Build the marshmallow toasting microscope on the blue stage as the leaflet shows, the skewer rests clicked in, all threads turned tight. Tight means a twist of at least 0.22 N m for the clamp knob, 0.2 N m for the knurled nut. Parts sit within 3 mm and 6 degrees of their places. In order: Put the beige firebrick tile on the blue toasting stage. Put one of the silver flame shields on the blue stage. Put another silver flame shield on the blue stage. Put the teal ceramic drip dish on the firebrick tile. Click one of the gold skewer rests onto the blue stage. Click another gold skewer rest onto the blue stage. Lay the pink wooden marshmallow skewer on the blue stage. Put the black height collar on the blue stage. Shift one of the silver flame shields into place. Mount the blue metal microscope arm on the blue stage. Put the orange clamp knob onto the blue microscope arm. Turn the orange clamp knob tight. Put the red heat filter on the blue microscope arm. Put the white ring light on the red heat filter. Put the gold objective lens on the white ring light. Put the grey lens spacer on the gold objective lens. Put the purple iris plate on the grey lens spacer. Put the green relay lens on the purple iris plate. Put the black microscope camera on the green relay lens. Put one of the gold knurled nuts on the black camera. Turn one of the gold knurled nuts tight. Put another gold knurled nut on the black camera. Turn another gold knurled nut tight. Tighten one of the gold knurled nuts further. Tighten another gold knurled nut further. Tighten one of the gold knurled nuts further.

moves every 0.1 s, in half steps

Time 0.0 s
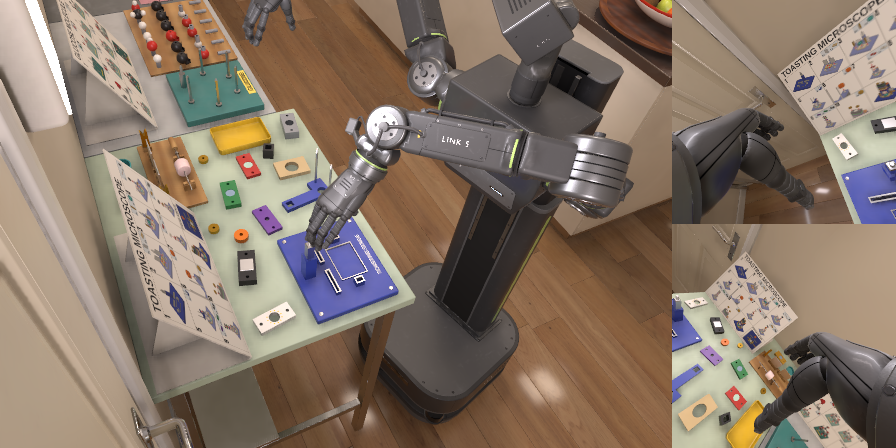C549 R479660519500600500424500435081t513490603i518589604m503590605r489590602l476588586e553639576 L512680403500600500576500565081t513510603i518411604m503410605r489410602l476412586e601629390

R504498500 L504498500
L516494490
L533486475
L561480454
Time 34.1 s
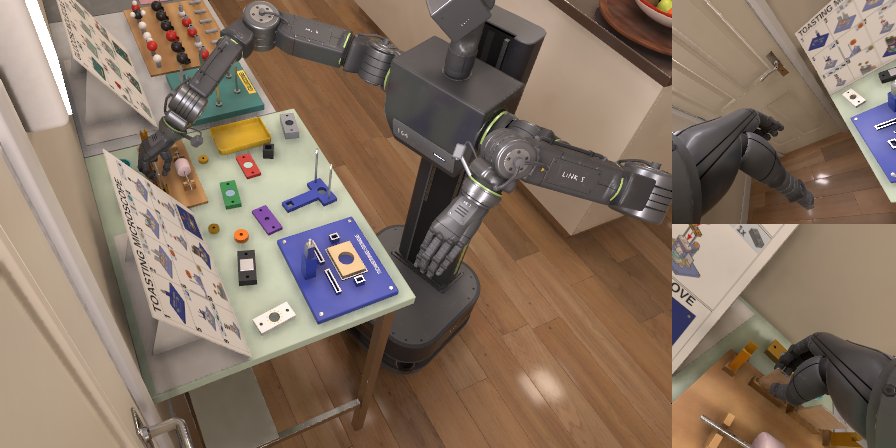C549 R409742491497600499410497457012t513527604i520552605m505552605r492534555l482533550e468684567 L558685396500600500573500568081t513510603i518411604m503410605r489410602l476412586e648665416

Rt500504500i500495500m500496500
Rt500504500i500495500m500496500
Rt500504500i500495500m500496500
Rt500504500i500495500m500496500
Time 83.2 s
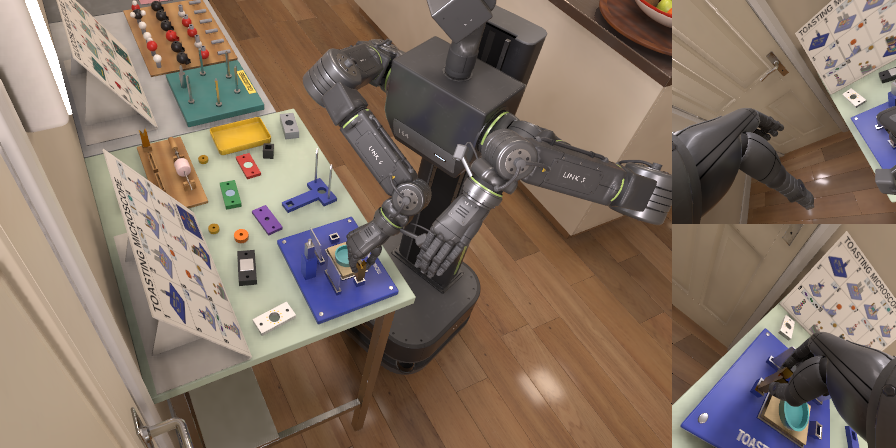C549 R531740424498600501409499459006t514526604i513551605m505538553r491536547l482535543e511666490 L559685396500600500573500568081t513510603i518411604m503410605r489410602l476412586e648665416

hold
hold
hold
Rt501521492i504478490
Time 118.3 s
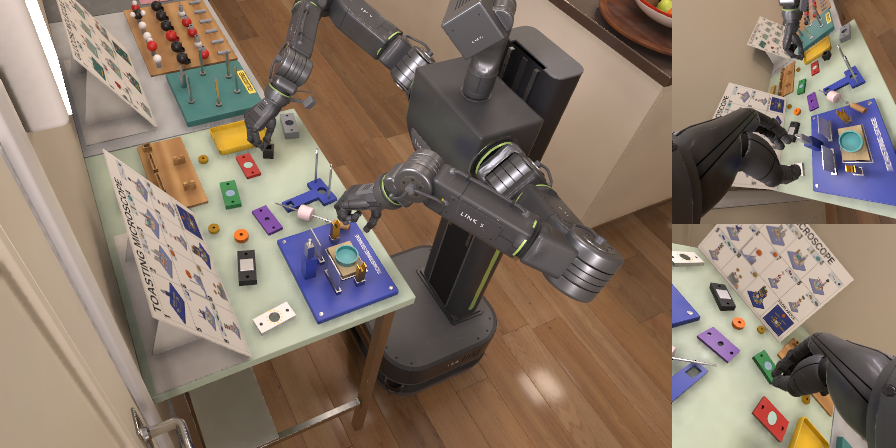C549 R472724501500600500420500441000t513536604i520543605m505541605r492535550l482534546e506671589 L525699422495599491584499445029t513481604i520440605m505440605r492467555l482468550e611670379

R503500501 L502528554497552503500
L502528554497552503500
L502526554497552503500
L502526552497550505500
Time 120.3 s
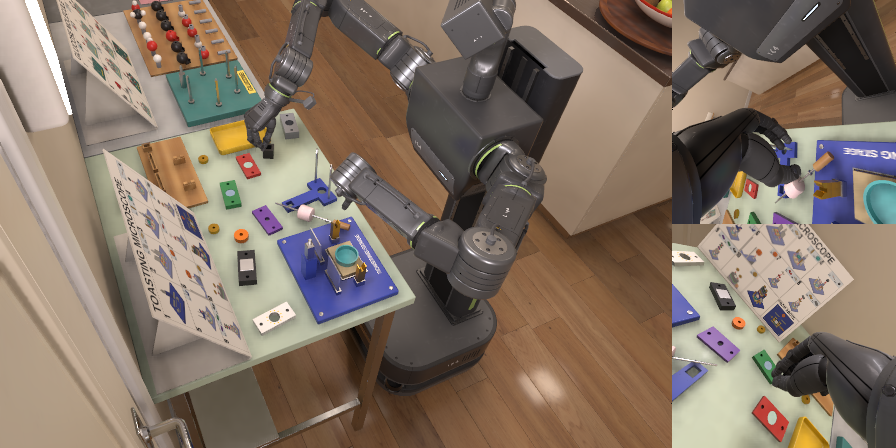C549 R472724501500600500420500441000t513536604i520543605m505541605r492535550l482534546e506671589 L524729462478597508462499407029t513481604i520440605m505439605r492467555l482468550e574679385

L504602511e472550505
L504588505e482544502
L504556501e492524500
L504530501
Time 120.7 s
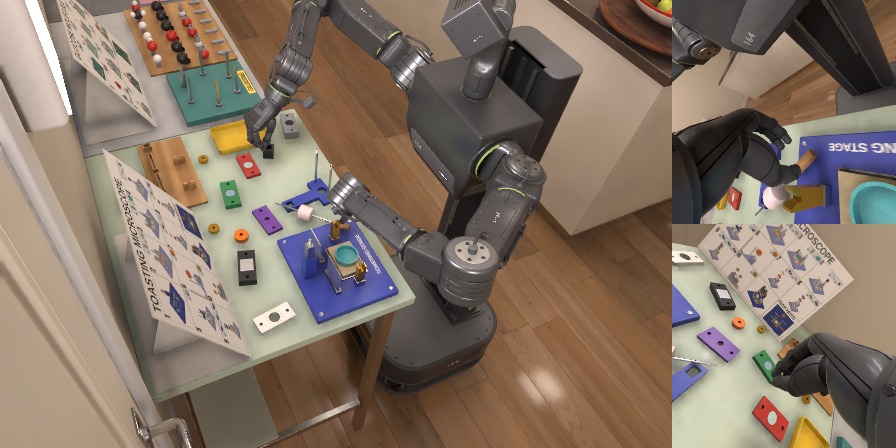C549 R472724501500600500420500441000t513536604i520543605m505541605r492535550l482534546e506671589 L524742463478597509459500409029t513481604i520440605m505440605r492467555l482468550e570686386

hold
hold
hold
L500516500503500501500
L500534500
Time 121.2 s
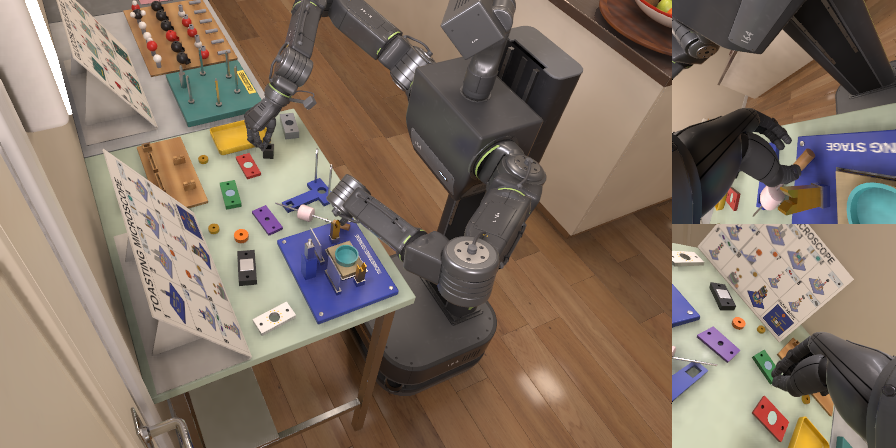C549 R472724501500600500420500441000t513536604i520543605m505541605r492535550l482534546e506671589 L524743463478597510459500409029t513481604i520440605m505439605r492467555l482468550e570686386

L500548500
L500548500
L502536499
hold
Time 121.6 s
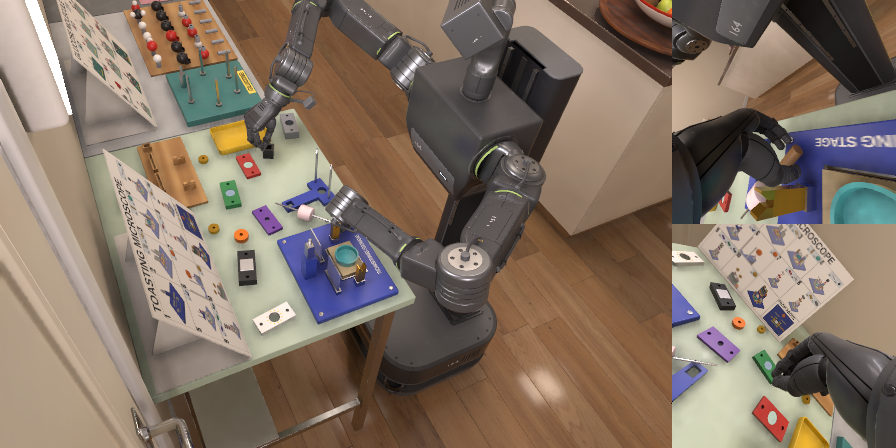C549 R472724501500600500420500441000t513536604i520543605m505541605r492535550l482534546e506671589 L524751464478597511459500409029t513481604i520440605m505439605r492467555l482468550e569691386

hold
hold
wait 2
Lt500498500i501502500m500503500
Lt500496500i500504500m500505500
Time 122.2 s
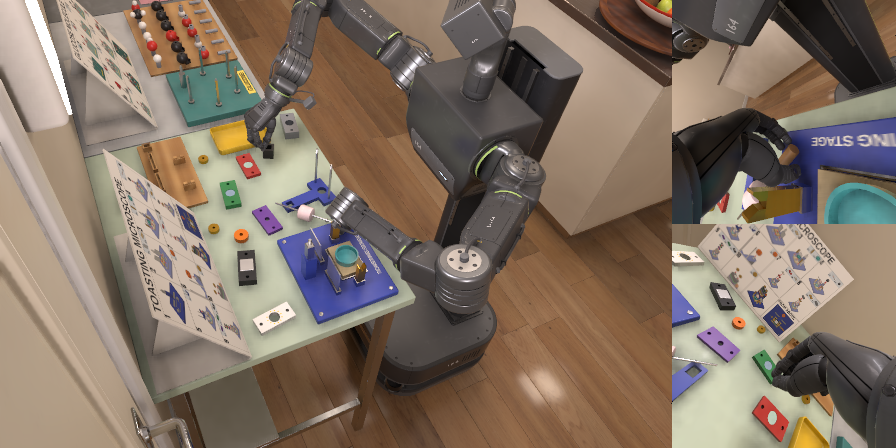C549 R472724501500600500420500441000t513536604i520543605m505541605r492535550l482534546e506671589 L524752463478597511459500409027t513480604i520440605m505441605r492467555l482468550e569691385

Lt500496500m500505500
Lt500496500i500505500m500505500
Lt500496500i500505500m500505500
Li500505500m500505500
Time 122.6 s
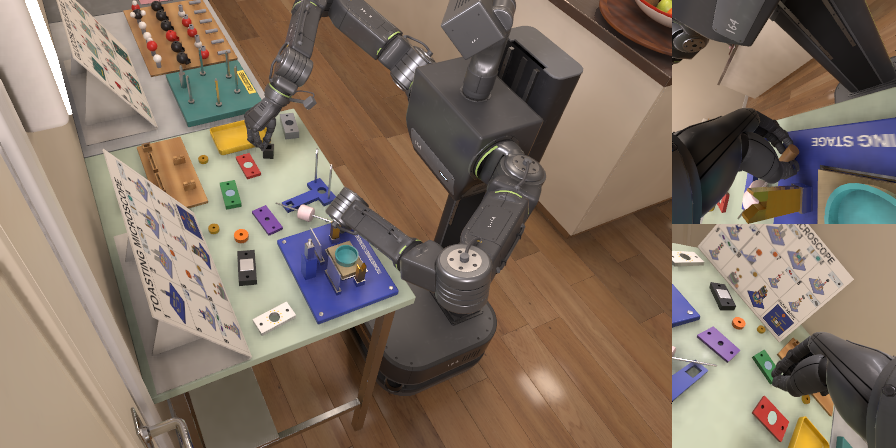C549 R472724501500600500420500441000t513536604i520543605m505541605r492535550l482534546e506671589 L524752463478597511459500409016t513475604i520446605m505447605r492467555l482468550e569691385

Lt500497500i500505500m500505500
Lt500501500i500505500m500501500
Li500505500
Li500506500
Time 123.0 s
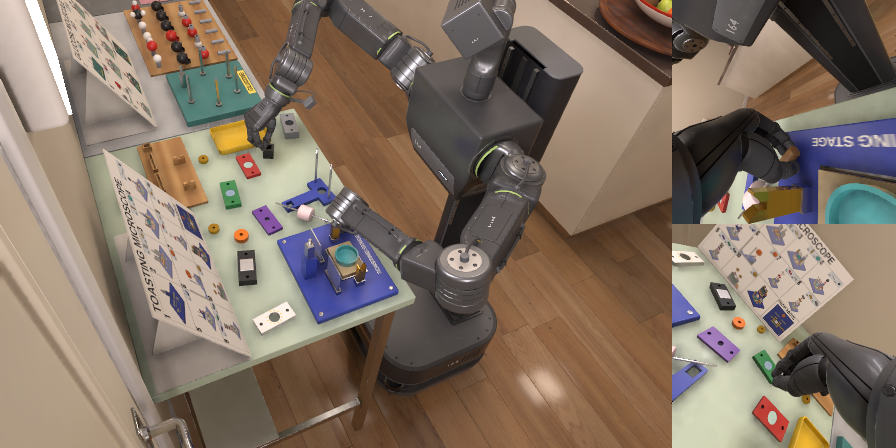C549 R472724501500600500420500441000t513536604i520543605m505541605r492535550l482534546e506671589 L524751464478597511459500409015t513477605i520450606m505449606r492467555l482468550e569691385

Lt500499500i500503500m500501500
Lt501492498i500503498m500504498
Lt501486496i499505497m500506497r500500498l501499498
Lt502483495i499507497m499507497
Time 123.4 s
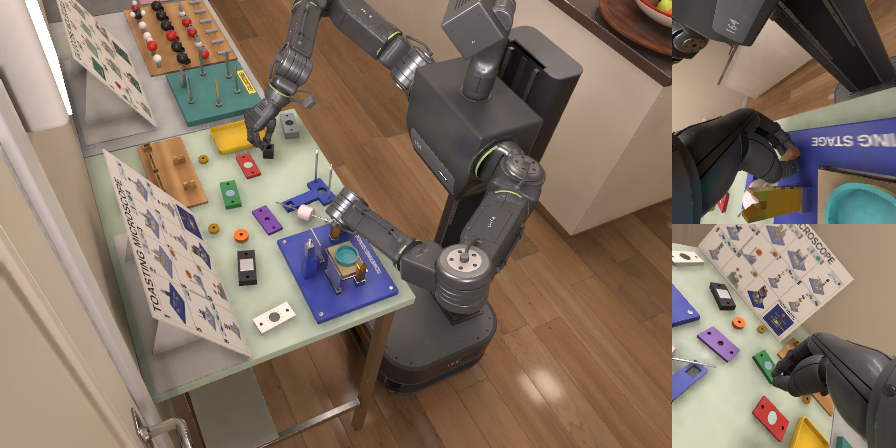C549 R472724501500600500420500441000t513536604i520543605m505541605r492535550l482534546e506671589 L524752463478597510459500409011t513475604i520451605m506451605r492467554l482467549e569691385

L502496499t501487496i499506498m499505498r500500497l501500498
L502472499t501486496m499506498l500500498
L502440499t501488497r500500498l500500498e506468500
L503408501t501490497i499505498m500505498r500500498l500500498e509452501
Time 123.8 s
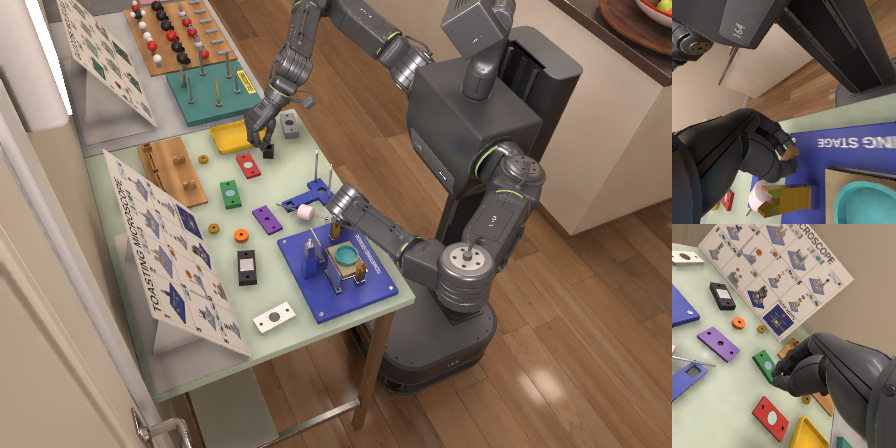C549 R472724501500600500420500441000t513536604i520543605m505541605r492535550l482534546e506671589 L524747463477597510459500409011t513474604i520451605m505451605r492467552l482467546e570690385

L503390501r500500498l500500498e513448500
L503386501500490500500r500500498e519444500
L500392500501478502500t501488497i498506498m500505498r500500498l500499498e525448499
L498410501501466502500t501487496i498507498m500506497r500499498e530450497
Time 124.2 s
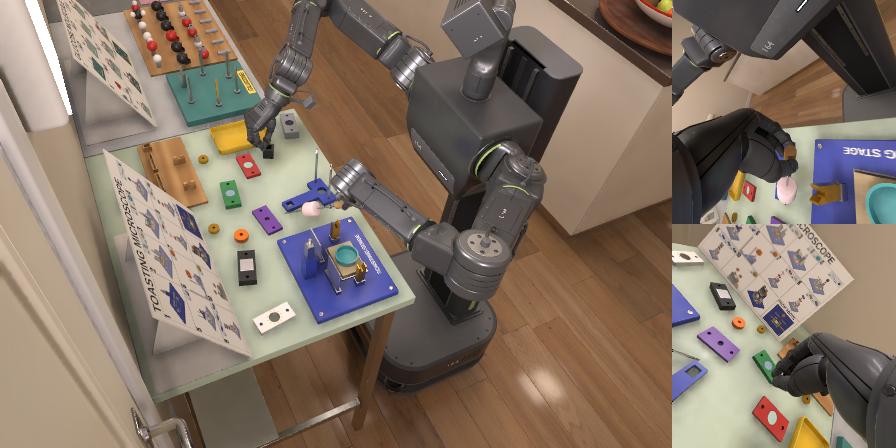C549 R472724501500600500420500441000t513536604i520543605m505541605r492535550l482534546e506671589 L523729463476597509465500406010t512474604i520451605m505451605r492467549l482466544e573681385

L496432501503456501500t502487496e532454496
L496452501503452501500t501492498i499506498m500503499r500499499l500499499
L494464502503450501500r500499499
L494470500501450502500
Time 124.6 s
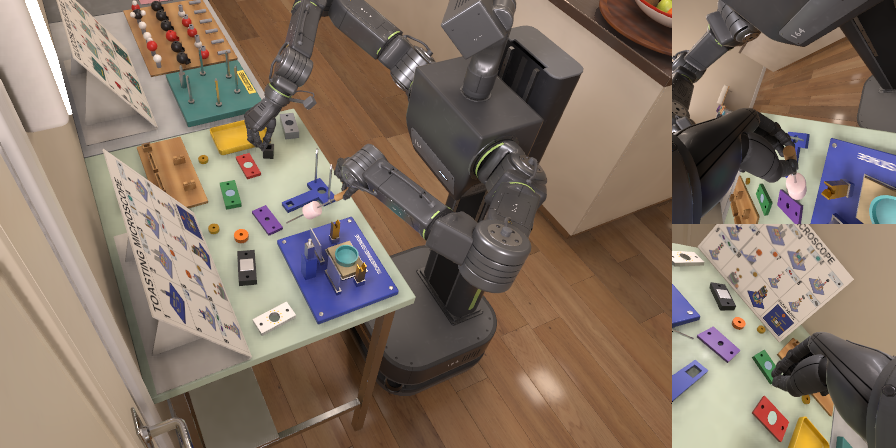C549 R472724501500600500420500441000t513536604i520543605m505541605r492535550l482534546e506671589 L522721463474597503491500400010t512474604i520451605m505451605r492465548l482465543e578674385

L494474502501448502500t502491497r500499499
L496478501501448502500e527448513
L496480501501448502500e524442518
L496482501501450502500t502489497i498507498m500504498r499499500
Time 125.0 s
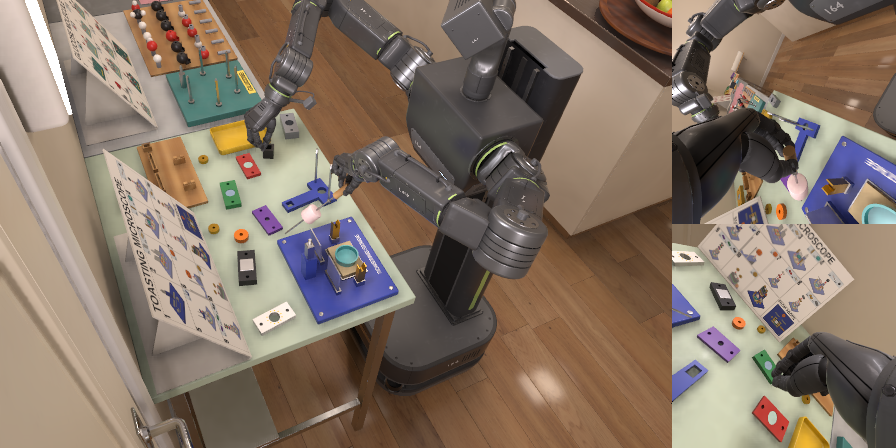C549 R472724501500600500420500441000t513536604i520543605m505541605r492535550l482534546e506671589 L521718463474596495519500402010t513474604i520451605m505452605r492465547l482465543e582666386

L494482502501450502500t502487496i498507497m500505498
L494484502499448503500t502486496i498508497
L494486502499448503500t501489497i499507498m499504499
L494488502499448503500t501490497i499506498m499503498e513428548
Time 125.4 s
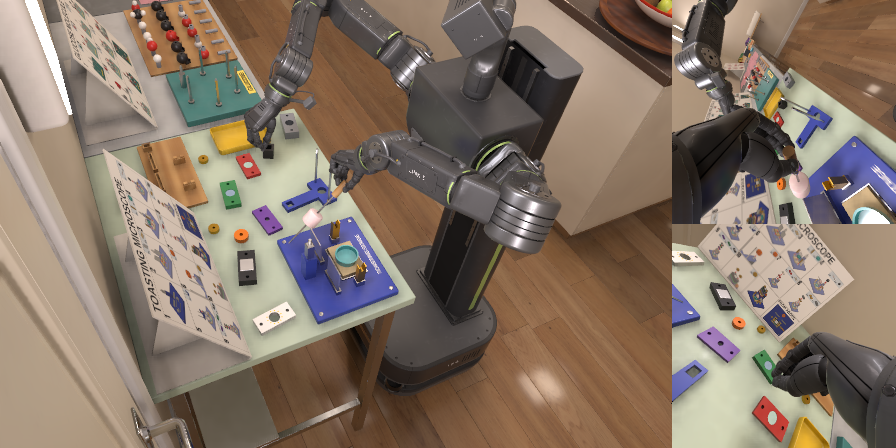C549 R472724501500600500420500441000t513536604i520543605m505541605r492535550l482534546e506671589 L520716463475596488546500411010t512474604i520451605m505451605r491464547l482465543e585656391

L494490502499448503500t502489497i499507498m499504498
L494494502499448503500t502490497
L494496502499448503500
L494498502499448503500t502491498i499505498m500503499
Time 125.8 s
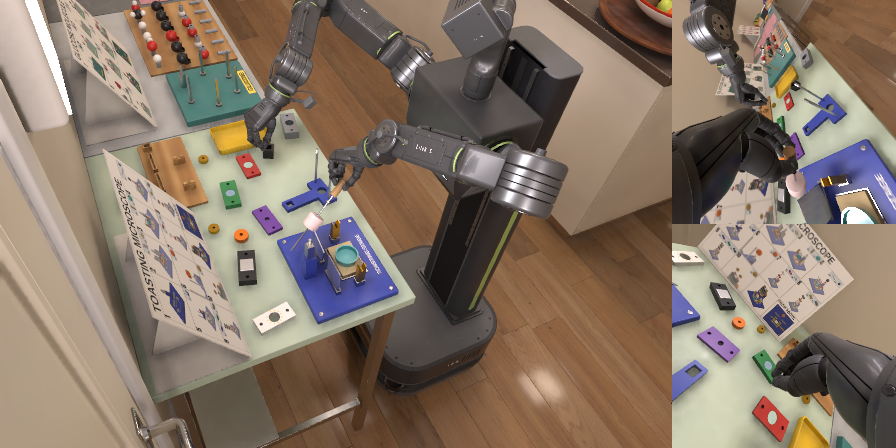C549 R472724501500600500420500441000t513536604i520543605m505541605r492535550l482534546e506671589 L519715463479596480569500427010t512474604i520451606m505452605r491464547l482465543e586645399

L492500500499448503500
L492502500499448503500
L492504500499448503500e477466555
L492506502499448503500
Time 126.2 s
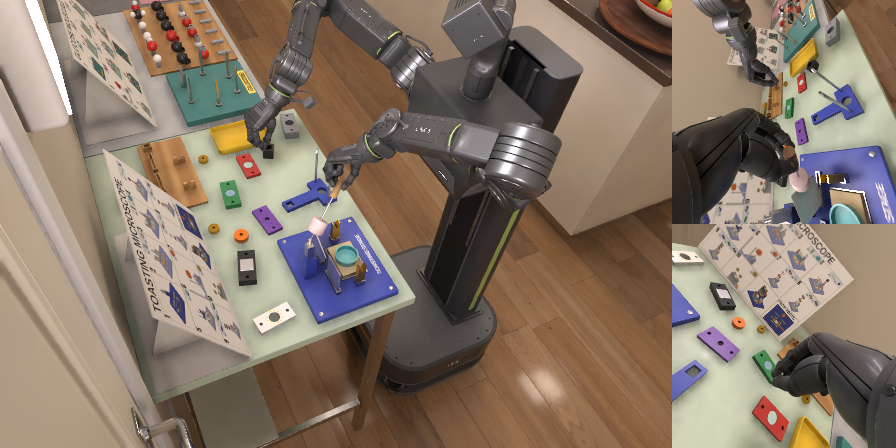C549 R472724501500600500420500441000t513536604i520543605m505541605r492535550l482534546e506671589 L517715463485595475586500450010t512474604i520451605m505451605r491464547l482465543e584640407

L494508500498448501500
L494512500498448501500
L493516498498448501500
L491518497498448501500t501489496i499506498m500505498
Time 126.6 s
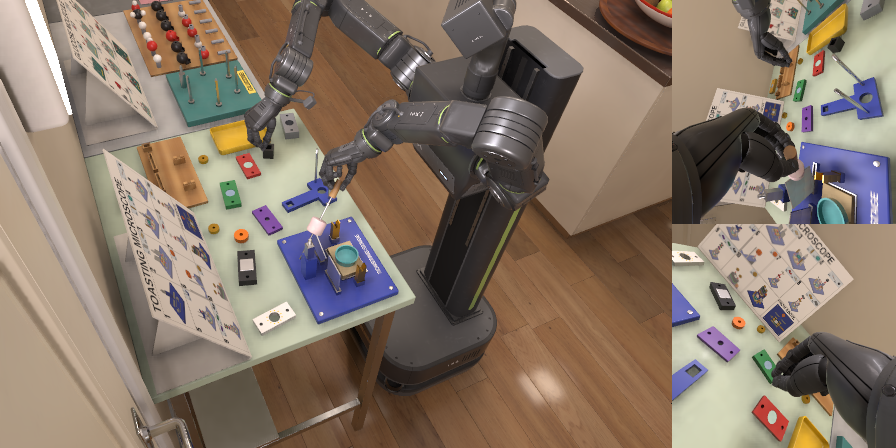C549 R472724501500600500420500441000t513536604i520543605m505541605r492535550l482534546e506671589 L516717463493595470597500476011t512474605i520451605m505451605r491464547l482465543e579636416

L491518497498448501500t501490497i499505498m500504498e455496552
L493518498498448501500i499506498e446512536
L493518498498448501500t502490497i498507497m500503498e445518532
L494518500498448501500t501494498i499504499m500503499e449516537
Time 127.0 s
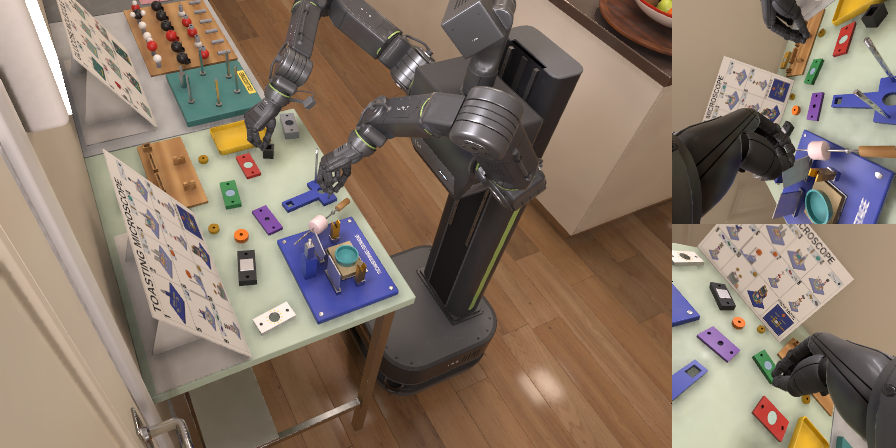C549 R472724501500600500420500441000t513536604i520543605m505541605r492535550l482534546e506671589 L515720463502595469600500505000t513465602i519457603m505455603r491464547l482465543e571636422

L494520500498448501500t501494498m500503499
L494528500498448501500t499503503i501499502m500500503r501502508l501502507
L494538500498450501500i501501502m500500503
L496554499498460501500t500501502i501502501m500502502
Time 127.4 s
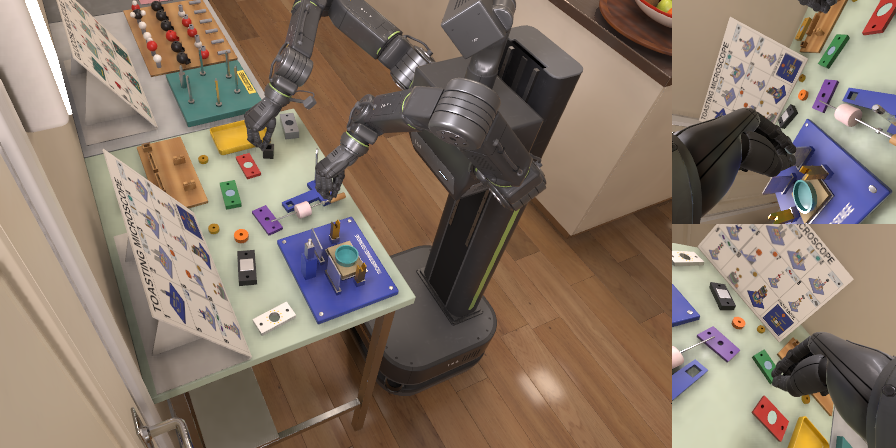C549 R472724501500600500420500441000t513536604i520543605m505541605r492535550l482534546e506671589 L513725463511595470594500533000t512467604i520456606m505456605r492466554l482467549e564638430

L497564499497470499500t500497501i500503500l500500502
L499550498t501497499i500503499m500502499
Lt501491497i499505498m500504498r500500499l500500499
L502510499t502486494i498507497m500507496r500500497l500500498
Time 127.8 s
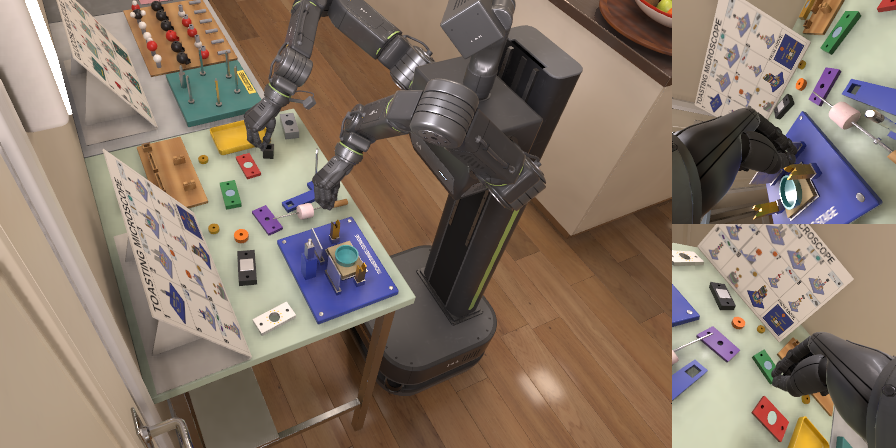C549 R472724501500600500420500441000t513536604i520543605m505541605r492535550l482534546e506671589 L513732463514594470591500542000t513465604i520459605m505458605r492466555l482467549e557642434

Lt501493498i499504499m500504499l501500498
Lt500497499i499502499m500502499r499500498l501500498
Li499502499r499500498l500500498
hold
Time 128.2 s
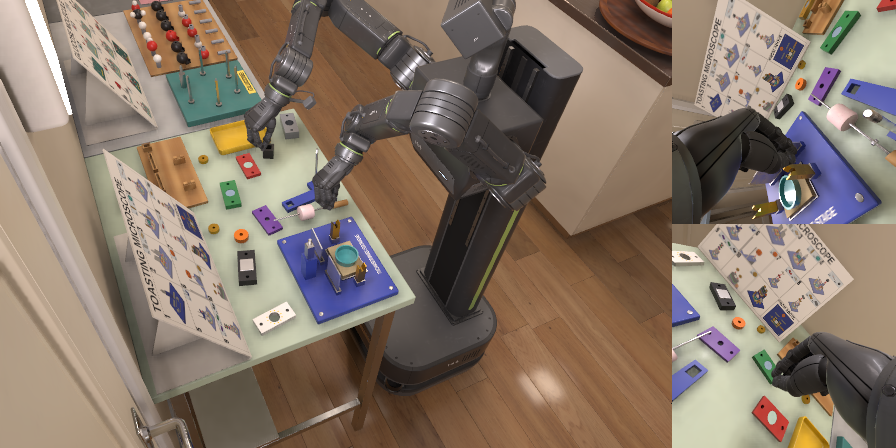C549 R472724501500600500420500441000t513536604i520543605m505541605r492535550l482534546e506671589 L513733463514594470591500542000t513465604i520458605m506459605r491466551l482467546e557642435

Lr500499499l500499499
Rt499499500i500503501m500498499r500500501
Rt499485503i501517504m499492488
Rt499472503i498531503m499490473r500500502l500500501
Rt499465500i496537498m500496464r500499503l501499502
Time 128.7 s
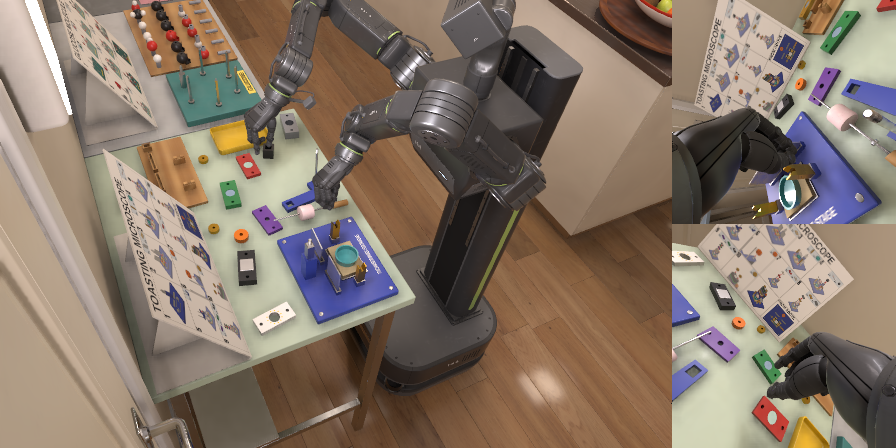C549 R472724501500600500420500441019t512516608i519565609m504531584r492535552l482534546e506671589 L513733463514594470591500542000t513465604i520458605m506459605r492465551l482466546e557642435

Rt500471497i493528495m501503474l501499503
Rt500479496i495518496r500499503
Rt500488497i496510497
Rm500502497l500500501
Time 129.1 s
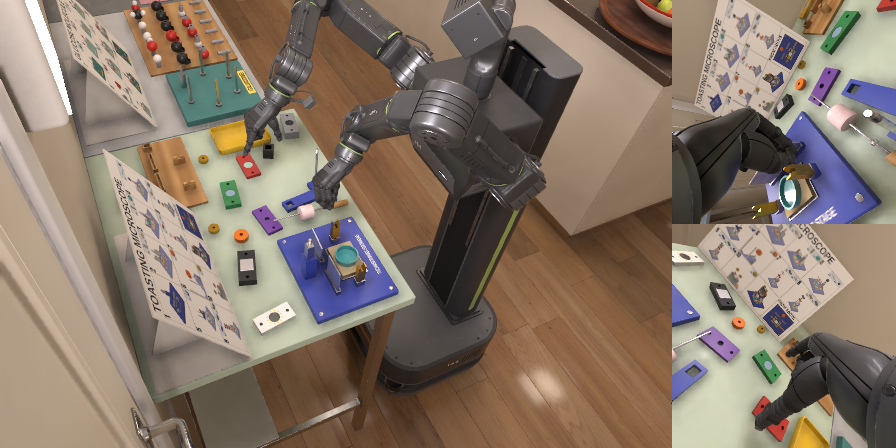C549 R472724501500600500420500441058t512491604i513588604m505535565r492533555l482533549e506671589 L513733463514594470591500542000t513465604i520458605m506459605r492465551l482466546e557642435

Rl500500501
R505498496t500506501i500498501 L503498497m499501499
R519504486504504505500t500512501i500492501 L506488479503506501500
R536510468507506508500t500515501i500488501 L512478457505514503500
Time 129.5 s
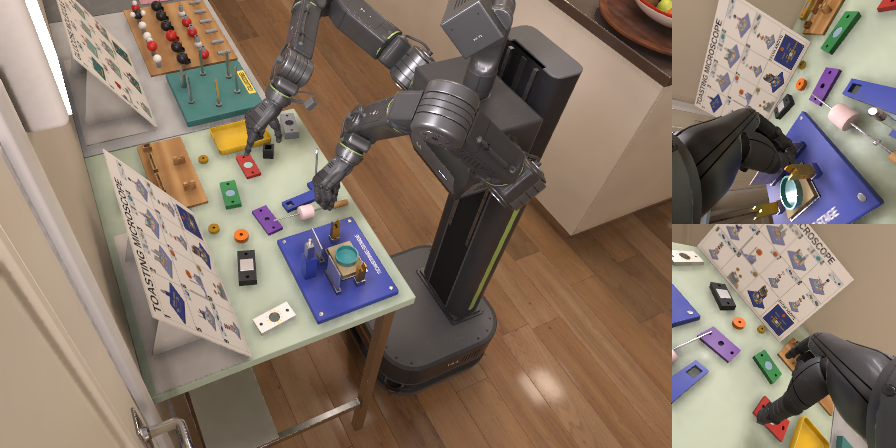C549 R473724500499600500419499441048t513499605i513582605m505537562r492533555l482533550e506670588 L513732462513594470591500541000t512465604i520458605m505458605r492465551l482466546e558642434

R559524446511512515500t500512500i500488500 L518466423509524503500m500502499
R576536428514516519500t500504500i500489500 L523460399514534504500
R588546418517516522500t500505500i500495500e460448345 L526458383516540505500
R595550414518516524500t500505500i500497500e476432308 L527458378516542505500e639544327
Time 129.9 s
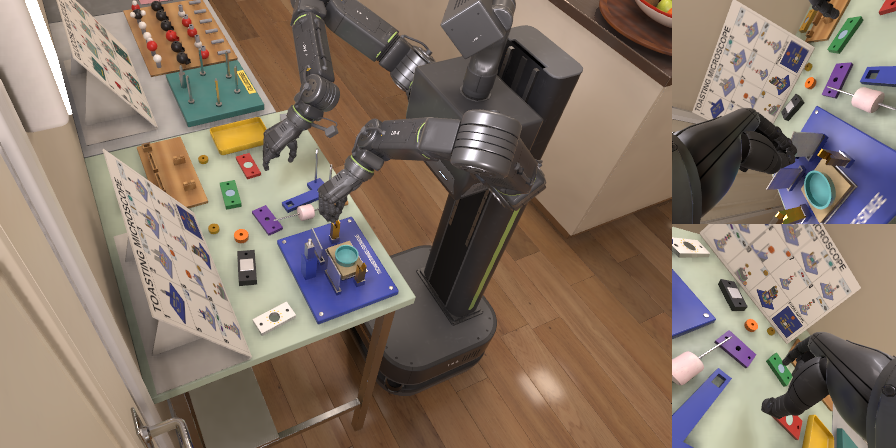C549 R484730489490599509415496448034t513508605i513571605m505537562r492533555l482533550e500664573 L516726446506597476597499523000t512465604i520458605m505458605r492465551l482466546e571641415

R597552413520516523500t501519498i501485499m500500498r500501499l500500499e506418276 L527458378516542503500e649586319
R593552416520516523500t500501500i500498500m501500500r500501500l500500501e538420260 L526458377516542503500e655624330
R577552430516514518500l500500501e547448288 L527458372517542501500e655634359
R559548448513512515500m500500501r500500501e547474335 L527458372517542501500e648636395
